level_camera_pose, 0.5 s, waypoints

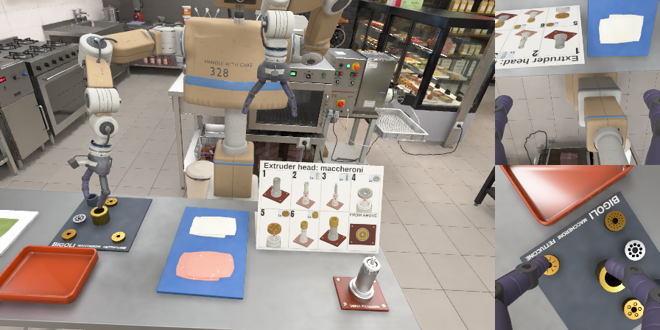R -445 602 727, -21 94 -27, -80 0 60, 56, tips 0 -37 146, 0 36 147. L 86 331 840, 0 100 0, -100 0 2, 126, tips 0 75 146, 0 -74 147. Base. Camera 766, 3 53 85, 100 -6 0
R389650432479594473420500560056t500500500i500500500 L521583460500600500400500502126t500500500i500500500 B500500500

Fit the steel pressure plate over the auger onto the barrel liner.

R363677447473594479439500579056
